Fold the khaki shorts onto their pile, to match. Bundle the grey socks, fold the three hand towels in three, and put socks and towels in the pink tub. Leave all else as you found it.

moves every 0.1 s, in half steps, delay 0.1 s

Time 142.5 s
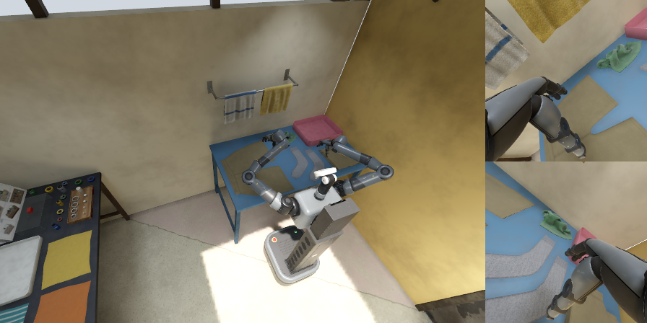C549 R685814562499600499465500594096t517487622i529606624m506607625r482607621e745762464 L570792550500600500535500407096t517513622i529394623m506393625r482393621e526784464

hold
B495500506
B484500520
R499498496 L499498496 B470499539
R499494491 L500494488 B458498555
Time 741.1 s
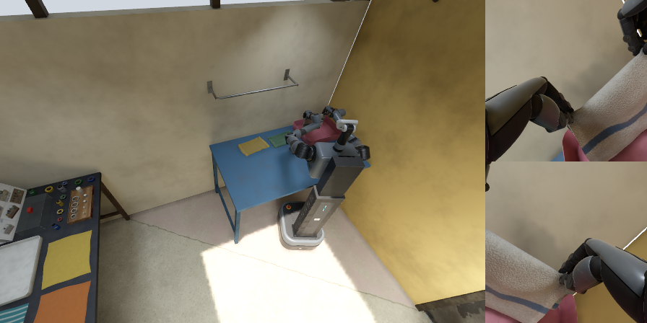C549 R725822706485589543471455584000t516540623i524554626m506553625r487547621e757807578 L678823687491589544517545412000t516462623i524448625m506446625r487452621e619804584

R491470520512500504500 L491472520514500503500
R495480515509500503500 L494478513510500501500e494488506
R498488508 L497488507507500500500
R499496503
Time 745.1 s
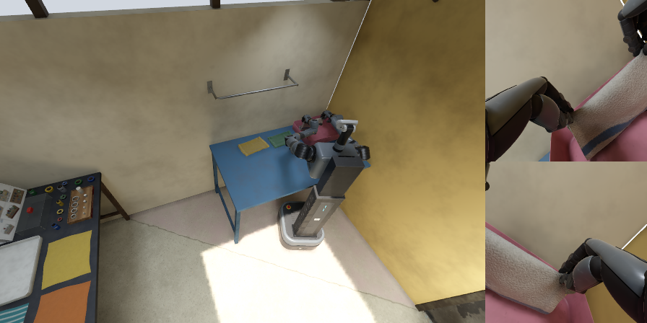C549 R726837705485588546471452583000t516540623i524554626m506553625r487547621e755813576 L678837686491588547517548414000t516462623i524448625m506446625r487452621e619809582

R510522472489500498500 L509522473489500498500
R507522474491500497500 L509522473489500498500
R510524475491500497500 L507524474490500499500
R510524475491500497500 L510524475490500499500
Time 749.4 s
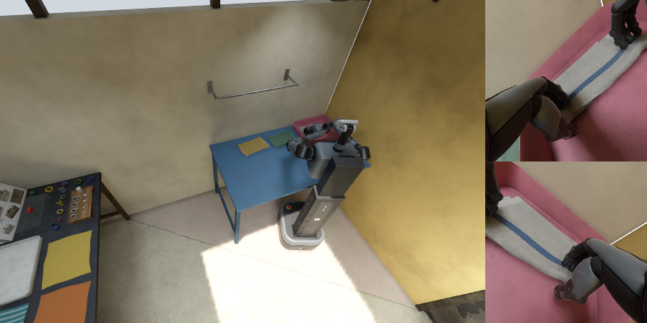C549 R735858679499600502468498595041t517518623i526576624m506575624r485575621e764816569 L688859661500600502519502402040t517481623i526425624m506425624r485424621e623817577

R500474500 L499474498
R500456500 L498458501
R499446498 L500448500
R501444497503500501500 L499444496501500502500e494482513
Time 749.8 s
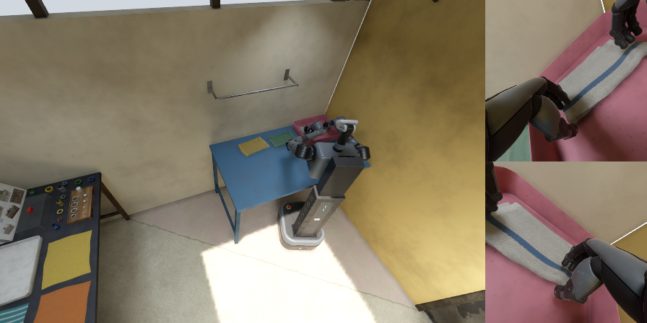C549 R735852679499600502468498595041t517518623i526576624m506575624r485575621e765815569 L688852661500600502519502402040t517481623i526425624m506425624r485424621e622816577

R501444494 L500444493503500501500e492482513
R502444489503500501500 L503444491503500501500
R503442486504498502500 L504444488504500502500
R506446484504498502500 L506444484504500502500
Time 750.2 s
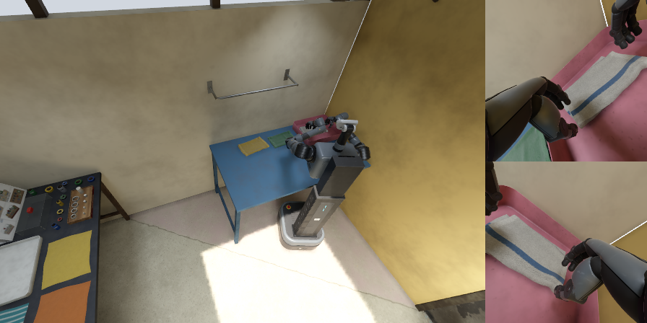C549 R735839678499600504468495594041t517518623i526576624m506575624r485575621e768813569 L688840659500600504519504402040t517481623i526425624m506425624r485424621e621812580

R508448483503500501500 L507446481503500501500
R505458485503500501500 L506456484503500501500
R504470488 L502470489
R502484492 L501486494
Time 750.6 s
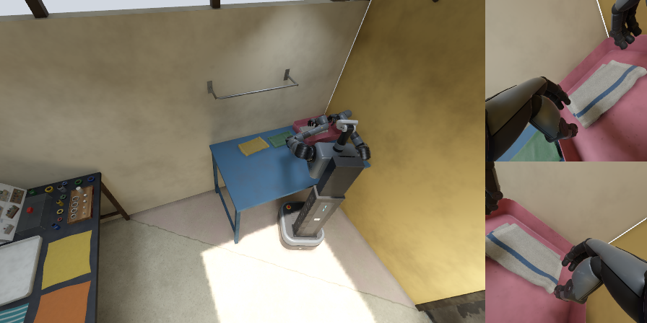C549 R737829675498600507467493594041t517518623i526576624m506575624r485575621e771811568 L689829656499600507519507402040t517481623i526425624m506425624r485424621e621810581

hold
hold
hold
R488498496t500502500i500499500m500498500r500498500 L482498495t500504500i500497500m500497500r500497500
R475496490501502502500t500504500i500496500m500496500r500496500 L462498489t500509500i501491500m500491500r499491500
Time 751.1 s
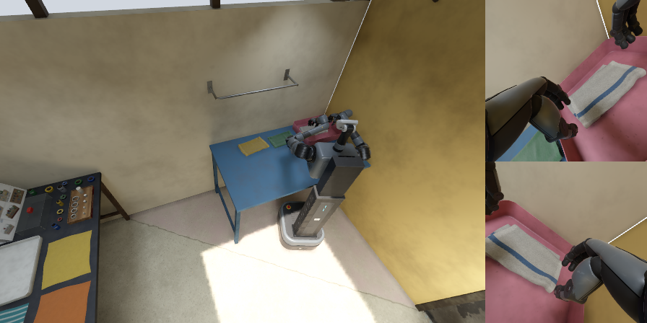C549 R737828674498600507467493594041t517518623i526576624m506575624r485575621e772811567 L689828655499600507519507402040t517481623i526425624m506425624r485424621e622810581

R459494484 L438500485499498498500t500514500i501486500m500486500r499486500e448514486
R449494481502502499500t500499500i500500501m500501500 L421500482497498499500t500517500i502483500m500483500r499483500e438514481
R446494480502504499500t500507499i500498500m500499500 L416500481497498499500t500518500i502483500m500483500r498483500e434516476
R447494477t500501500i500499500 L416500481497498499500t500518498i502484499m500483500r499484500
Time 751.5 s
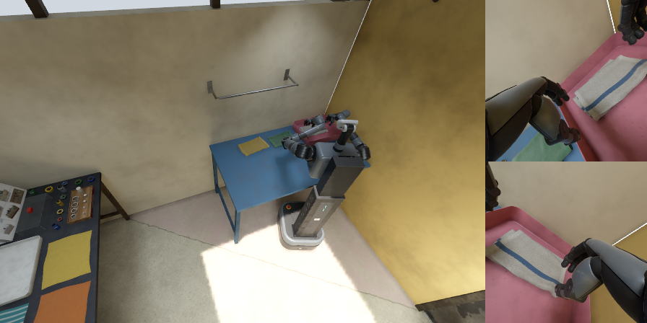C549 R729827671497600508468492595035t517521623i526573624m506572624r485571621e770813567 L677828652499600506520506402067t517495624i527411625m506411624r484411621e611813578

R447494477500502500500t500505500i500496500 L418500480496498501500i501489499m500488500r499491500
R447494477500504500500t501512497i499492498m500496499 L418498480496498501500m500493500r499493500
R447494477501504502500t500499500i500500501m500500501 L418498480r500497500
R445494478i500502501m500500501 L418500480497496499500
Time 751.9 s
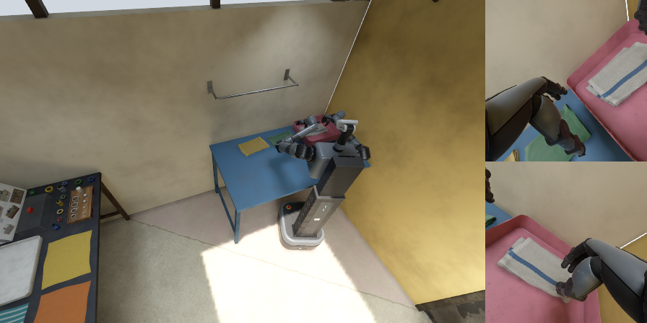C549 R717825666498600509471491595026t517527623i526569624m506571624r485571621e767815567 L659828648500600504521504402096t517512622i529395624m506394624r482395621e598816571

R448494479502502499500t499492502i500504501 L418500480e444502462
R448494479502504499500 L419500481497498499500e443498461
R447494477501504502500 L418500480496498501500e448498457
R448492479501502502500 L420500480e454498456
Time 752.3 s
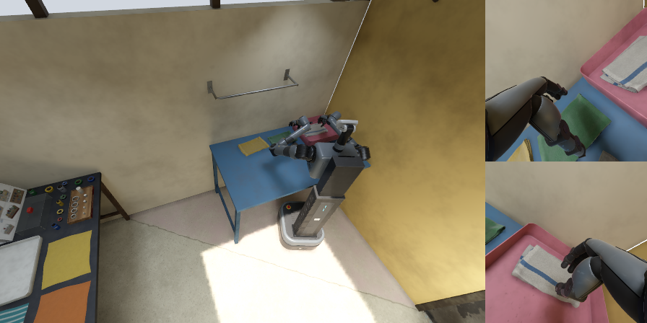C549 R706824661498599510473490596032t517523624i526571625m506571625r485571621e763818568 L641828643500600502523502403096t517512622i529396624m506393624r482393621e585817562

R459496484500502500500 L435498485498498501500e462496463
R469498489 L455498489
R485498495 L477500494
hold
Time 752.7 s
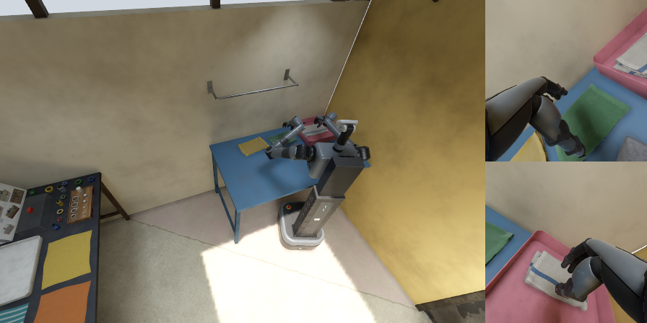C549 R696823657498599510475489596032t517522624i526571625m506571625r485571621e759818570 L626827639500600501524501403096t517512622i529396624m506393624r482393621e577817554

R502500499
hold
hold
B500500505
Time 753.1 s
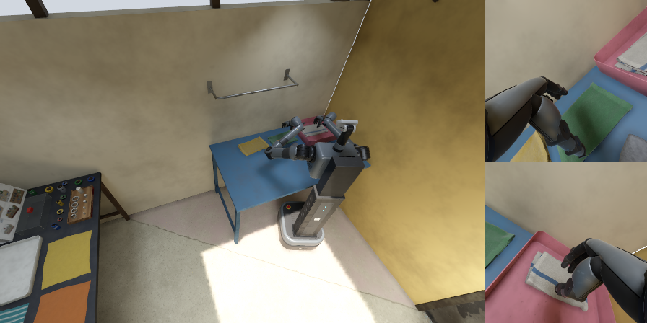C549 R696823657497599510475489596032t517522624i526571625m506571625r485571621e759818570 L626828639500600501525501403096t517512622i529396624m506393624r482393621e576817553

B500500515
B500500527
R496500501 L497500499 B500500539
L494500499 B500500549
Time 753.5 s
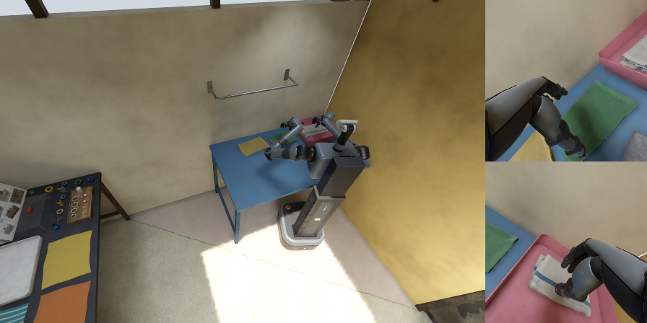C549 R690823658497599510471489595032t517522624i526571625m506571625r485571621e756818573 L621828637500600501528501404096t517512622i529396624m506393624r482393621e574817549

B500500557
R496498498 B500500563
L499498498 B500500569
L499498498500498500500 B500500574
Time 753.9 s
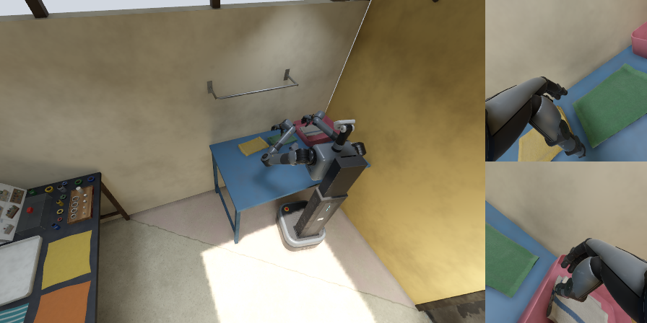C549 R662823657495599510456489589032t517522624i526571625m506571625r485571621e742818585 L597828625500600500544500410096t517512622i529396624m506393624r482393621e567817531

L499500498 B500500578
B500500579
B500500579
B500500576
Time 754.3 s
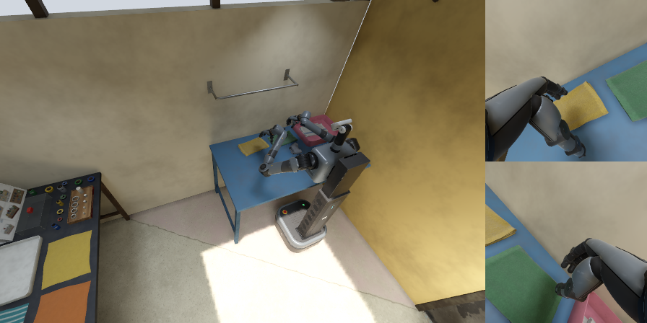C549 R626823649493599508437489577032t517522624i526571625m506571625r485571621e720818597 L570828603500600500564500423096t517512622i529396624m506393624r482393621e562817504

B500500572
B500500567
B500500560
B500500552
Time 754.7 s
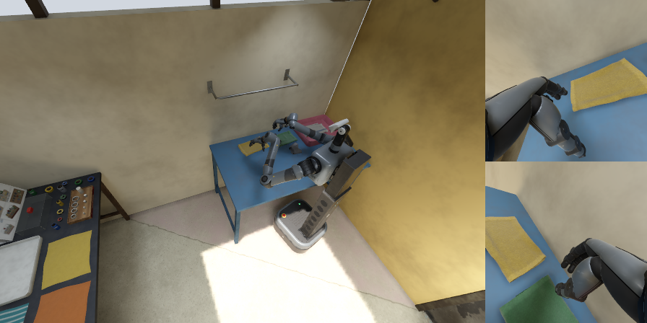C549 R593823634492599507421489561032t517522624i526571625m506571625r485571621e697818604 L549828576500600500579500439096t517512622i529396624m506393624r482393621e563817478

R503500501 B500500542
B500500532
R502500503 L502500503 B500500521
R502500503 B500500509
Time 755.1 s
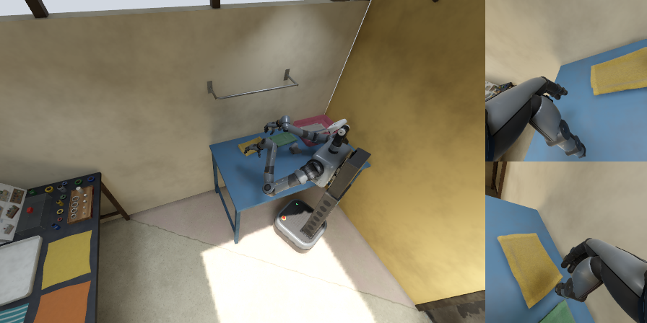C549 R575823621491599506414489549032t517522624i526571625m506571625r485571621e682818605 L539828558500600500587500451096t517512622i529396624m506393624r482393621e567817463

R504500502 L502498503500502500500 B494500501
B482500499
L503496498500500500500 B467500499
R507492493 B455500499
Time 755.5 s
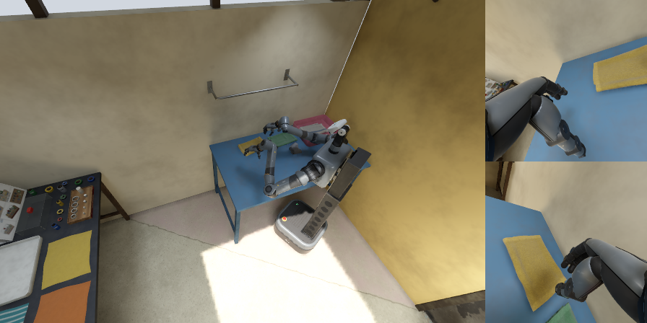C549 R575824618491600505413490548032t517522624i526571625m506571625r485571621e683818603 L540828555500600500587500451096t517512622i529396624m506393624r482393621e569817459

B447500499
B446500499
B451500499
B461500499
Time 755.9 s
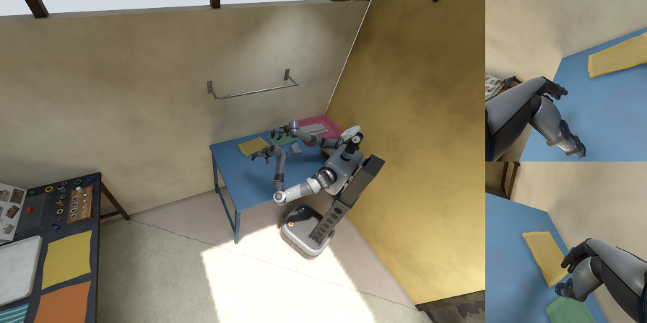C549 R593822602491599505413489548032t517522624i526571625m506571625r485571621e699818588 L557827539500600500587500451096t517512622i529396624m506393624r482393621e585817444

B474500500
B489500499
B499500494
B501500484
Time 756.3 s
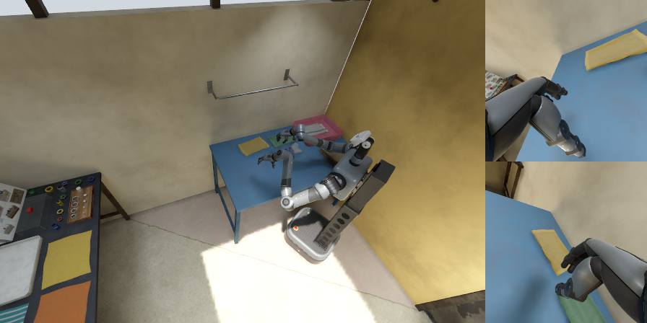C549 R602822594490599506413489548032t517522624i526571625m506571625r485571621e708818579 L567827530500600501587501451096t517512622i529396624m506393624r482393621e594817436

B500500471
L506496501 B500500460
R507496500 B500500450
L504500502 B500500442
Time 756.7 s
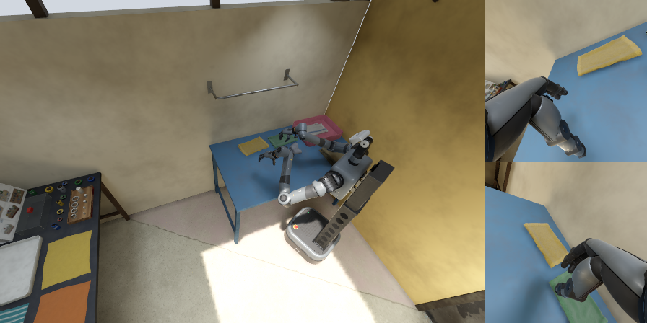C549 R611823602491599506417489555032t517522624i526571625m506571625r485571621e716818579 L571828542500600500583500445096t517512622i529396624m506393624r482393621e591817445

B500500435
R501500502 B500500429
L503498501 B500500425
R503498498501502502500 B500500422
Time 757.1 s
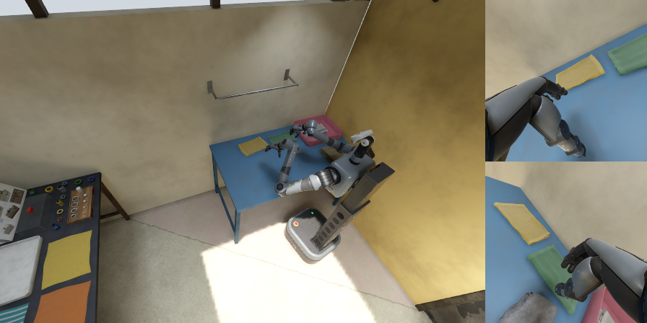C549 R638823618493599507429490570032t517522624i526571625m506571625r485571621e737818575 L587828567500600500571500430096t517512622i529396624m506393624r482393621e589817468

B500500422
R500500500500500500500 B500500424
B500500427
B500500432
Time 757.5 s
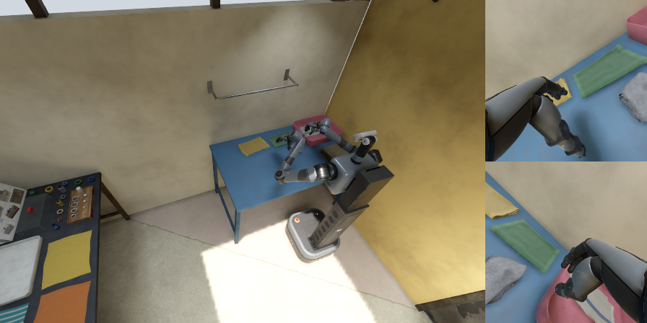C549 R675823630494599509448489585032t517522624i526571625m506571625r485571621e761819564 L613828592500600500553500415096t517512622i529396624m506393624r482393621e591817495

B500500439
R499500498 L499500498 B500500447
B500500457
L496500498 B500500467
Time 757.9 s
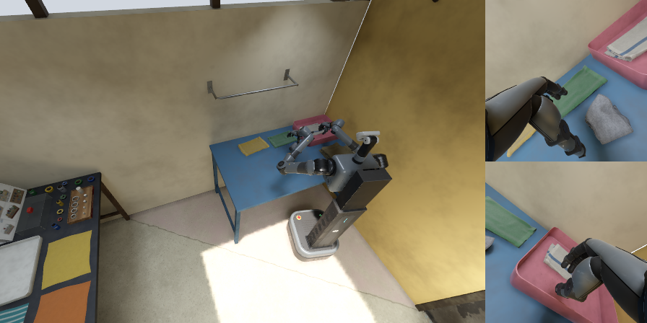C549 R706823633496599510465489593032t517522624i526571625m506571625r485571621e777819552 L638828607500600500536500407096t517512622i529396624m506393624r482393621e598817517

R497498499 B500500478
R496498501 L497500499 B500500490
R496500501 L497500499
hold
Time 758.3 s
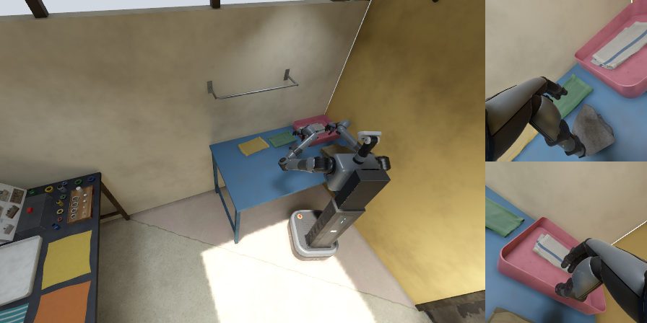C549 R717823632497599511472489595032t517522624i526571625m506571625r485571621e783819547 L648828612500600500528500404096t517512622i529396624m506393624r482393621e601817524

hold
hold
hold
hold
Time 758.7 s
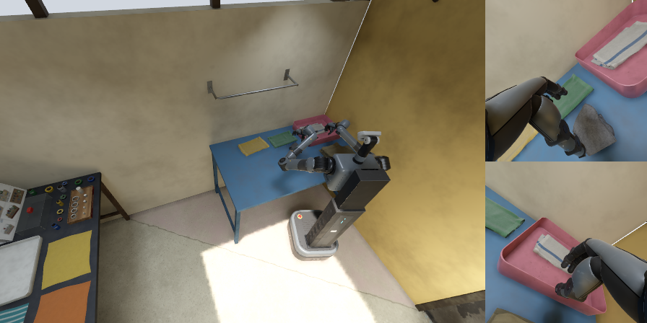C549 R716823632497599511472489595032t517522624i526571625m506571625r485571621e783819547 L647828612500600500529500404096t517512622i529396624m506393624r482393621e601817524

hold
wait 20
L500502500
L499510498
L501524497
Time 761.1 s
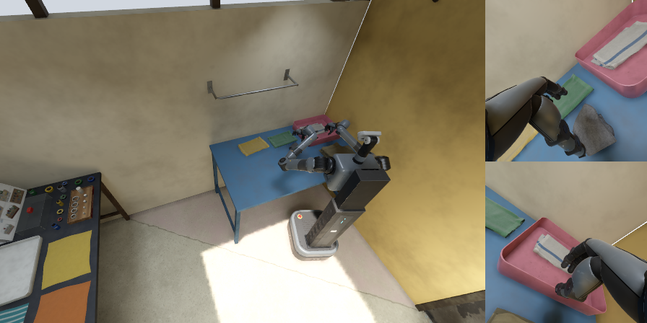C549 R717823632497599511472489595032t517522624i526571625m506571625r485571621e783819547 L647828612500600500529500404096t517512622i529396624m506393624r482393621e601817524

L502538496
L502548496500498500500
L501552497
L501552497500498500500
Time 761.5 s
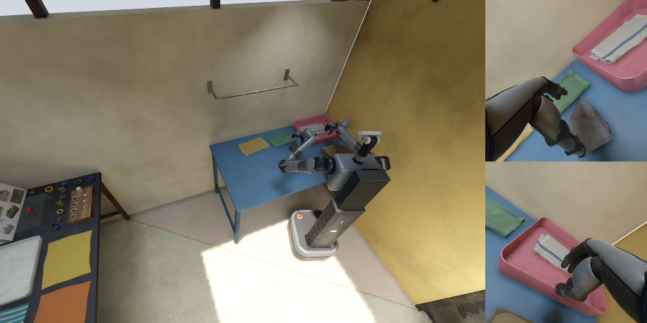C549 R717823632497599511472489595032t517522624i526571625m506571625r485571621e783819547 L647837611500600500530500404096t517512622i529396624m506393624r482393621e601819521

L501552497
L501552497
L502552499
L500552500
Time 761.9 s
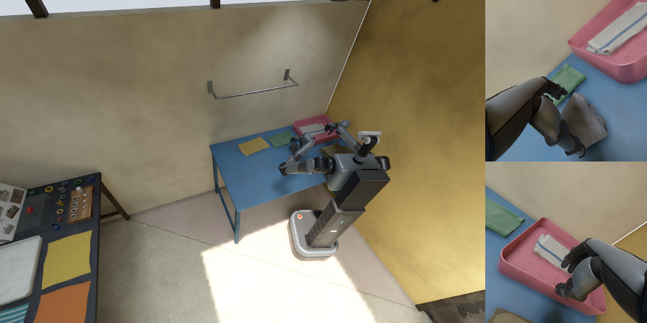C549 R717823632497599511472489595032t517522624i526571625m506571625r485571621e783819547 L647849610500600500530500405096t517512622i529396624m506393624r482393621e602823516

L500552500e501508487
L500552500e501506490
L500540500
L500528500
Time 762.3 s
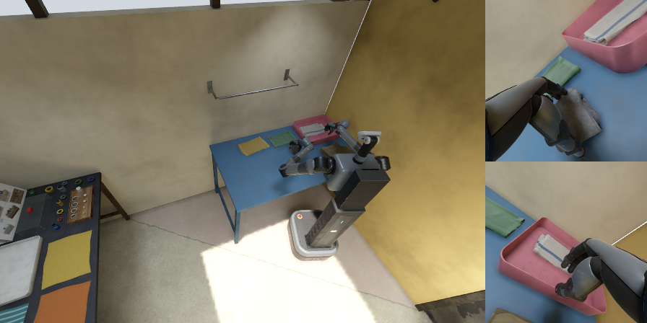C549 R717823632497599511472489595032t517522624i526571625m506571625r485571621e783819547 L647860610500600500530500405096t517512622i529396624m506393624r482393621e602825514

L499514498
hold
L500500500
hold
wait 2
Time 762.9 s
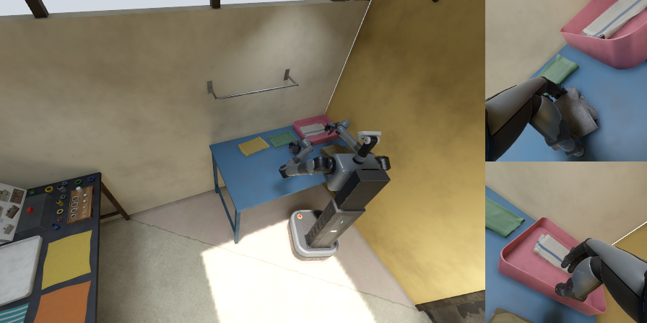C549 R717823632497599511472489595032t517522624i526571625m506571625r485571621e783819547 L647862610500600500530500405096t517512622i529396624m506393624r482393621e603826513

Lt500487502i499505501m500506500r500505500
Lt500482502i499511501m500512500r501511500
Lt500483501i499510500m500512500r501511500
Lt500487500i499508499m500512500r501511500
Lt500487500i499507499m500512500r501511500
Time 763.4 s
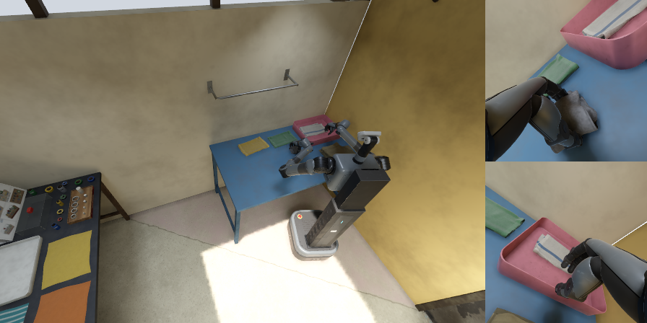C549 R717823632497599511472489595032t517522624i526571625m506571625r485571621e783819547 L647862610500600500530500405076t517497624i528406626m506403624r483403621e603826513

Lt500485500i499511500m500512500r501511500
Lt500492500i499511500m500512500r501511500
Lt500496500i499511500m500512500r501511500
Lt500498500i499510500m500511500r501511500
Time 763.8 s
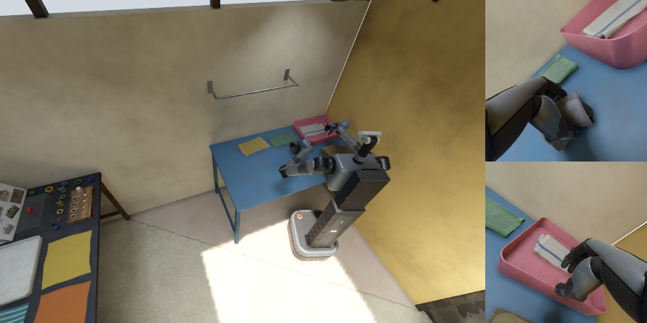C549 R717823632497599511472489595032t517522624i526571625m506571625r485571621e783819547 L647862610500600500530500405049t517483623i527417625m506417624r484416621e603826513

Li500505500m500505500r500505500
Li500504500m500504500r500505500
Lt500497500
Lt500500499m500501500r500504499
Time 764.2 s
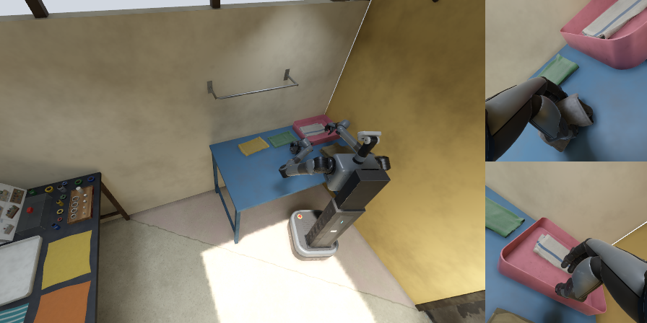C549 R717823632497599511472489595032t517522624i526571625m506571625r485571621e783819547 L647862610500600500530500405041t517483624i526425625m506425625r485425621e603826513

Lt500495499i500504499m500502499r501506499
Lt500492499i500506499m500503499
hold
Lt500493500r500503500
